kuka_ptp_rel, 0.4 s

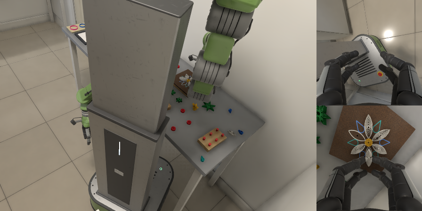R joints -9 -12 26 92 131 134 133, 419 -144 829, 0 0 -100, 99 12 0, 13, tips 18 -15 146, 18 14 146, -18 12 145, -18 -13 145. L joints 100 -9 -1 47 135 62 -45, -29 273 523, -33 -26 -91, 54 74 -41, 50, tips 18 33 147, 18 -33 147, -18 -33 147, -18 33 147. Torso joints 766. Base. Camera -598 -244 1630, 66 20 -73, 42 -90 13

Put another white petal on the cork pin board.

R: PTP_REL {A1 -0.36, A2 0.75, A3 -1.87, A4 -0.70, A5 1.95, A6 -3.02, A7 1.90}
R: GRIP(10.7)
L: GRIP(50.2)
